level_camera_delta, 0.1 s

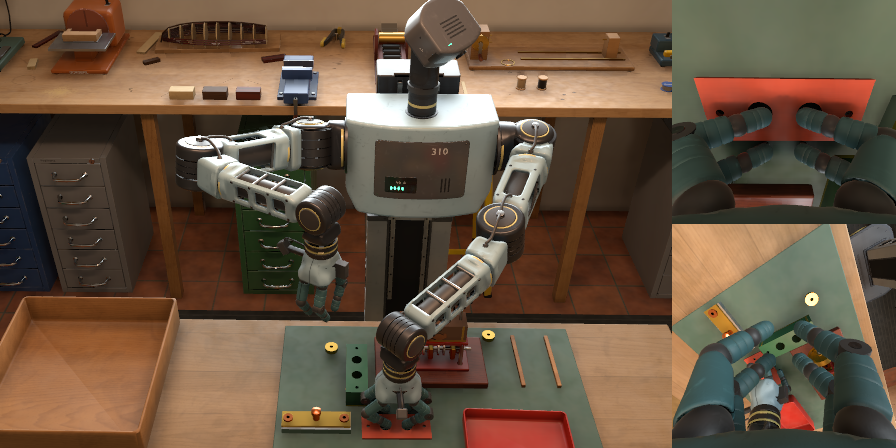R -29 982 1093, 0 100 -1, 50 1 87, 18, tips 19 -17 131, 19 17 131, -19 16 131, -19 -16 131. L 110 1161 968, 0 100 -1, -100 0 0, 18, tips 19 17 109, 19 -17 109, -19 -18 109, -19 17 109. Base. Camera 2026, 0 59 81, 100 0 0

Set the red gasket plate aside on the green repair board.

R500500500500500500501t500500500i500500500m500501500r500499500 L500500500500500500491t500495500i500505500m500505500r500495500 B500500500
